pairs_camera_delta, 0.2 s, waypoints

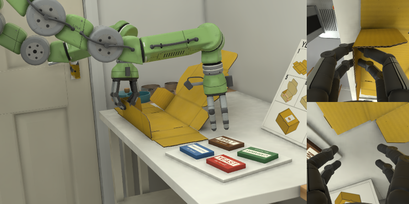R 199 57 1543, 15 95 26, 8 -27 96, 76, tips 18 -46 146, 18 46 147, -18 46 147, -18 -46 146. L -99 14 1782, 1 100 3, 95 -2 30, 0, tips 18 5 145, 18 -7 146, -18 -7 146, -18 5 144. Base. Camera 467, -7 -97 -23

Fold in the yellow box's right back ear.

R: position x=+3 y=+18 z=+20 rotation rx=-0.1 ry=-0.3 rz=-1.0 grip=+1 thumb thumb_x=+0 thumb_y=+0 thumb_z=+0 index index_x=+0 index_y=+1 index_z=+0 middle middle_x=+0 middle_y=+1 middle_z=+0 ring ring_x=+0 ring_y=+0 ring_z=+0 | L: position x=-2 y=+9 z=+1 rotation rx=-0.1 ry=-0.3 rz=+0.7 grip=+1 thumb thumb_x=+0 thumb_y=-22 thumb_z=-13 index index_x=+0 index_y=+33 index_z=-23 middle middle_x=+0 middle_y=+34 middle_z=-22 ring ring_x=+0 ring_y=-31 ring_z=-21 | base forward=+0 left=+0 turn_left=+0.0
